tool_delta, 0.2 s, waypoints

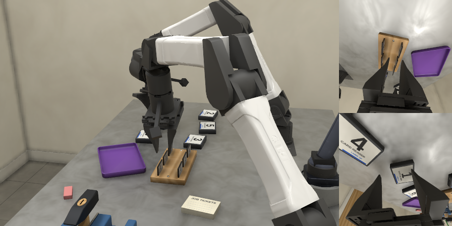R -38 483 1300, -15 97 -19, 81 1 -59, 75. L -26 429 914, 9 97 24, -97 3 24, 30. Camera 512, -1 34 94, 100 3 0

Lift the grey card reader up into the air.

R500506497499499498500 L500500500500500500500
